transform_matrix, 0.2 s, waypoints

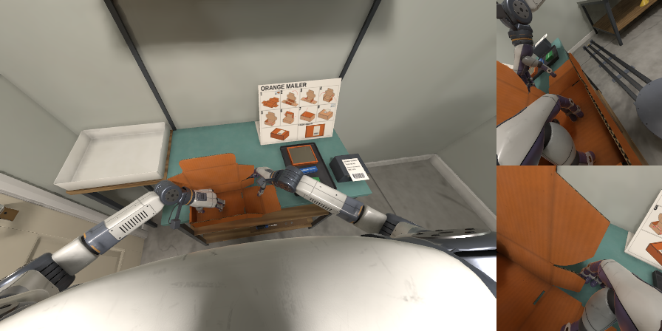R 441 -93 887, -10 36 -93, 99 17 -4, 80, tips 15 0 125, 21 95 125, 4 95 125, -13 95 122, -28 96 107. L 363 112 868, 0 -1 -100, -3 100 -1, 59, tips 15 -10 125, 24 -83 126, 6 -84 126, -10 -40 65, -22 -40 59. Base. Head -9 57. Camera 116 -10 1568, 54 -8 -84, -15 -99 0
right matrix: -0.143 0.985 -0.095 0.441 0.918 0.168 0.359 -0.093 0.370 -0.036 -0.928 0.887; gripper: 0.080; thumb: 0.015 0.000 0.125; index: 0.021 0.095 0.125; middle: 0.004 0.095 0.125; ring: -0.013 0.095 0.122; little: -0.028 0.096 0.107
left matrix: -1.000 -0.027 0.004 0.363 -0.027 1.000 -0.006 0.112 -0.004 -0.006 -1.000 0.868; gripper: 0.059; thumb: 0.015 -0.010 0.125; index: 0.024 -0.083 0.126; middle: 0.006 -0.084 0.126; ring: -0.010 -0.040 0.065; little: -0.022 -0.040 0.059
base: 0.000 0.000 0.000
head: -0.151 1.001

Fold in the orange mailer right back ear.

right matrix: -0.142 0.985 -0.097 0.443 0.918 0.168 0.360 -0.093 0.371 -0.038 -0.928 0.886; thumb: 0.015 -0.001 0.124; index: 0.021 0.094 0.126; middle: 0.004 0.094 0.125
left matrix: -1.000 -0.030 0.000 0.363 -0.030 0.999 0.010 0.114 -0.001 0.010 -1.000 0.856; gripper: 0.065; thumb: 0.015 -0.009 0.124; index: 0.024 -0.091 0.126; middle: 0.006 -0.087 0.127; little: -0.021 -0.040 0.059
head: -0.150 1.000
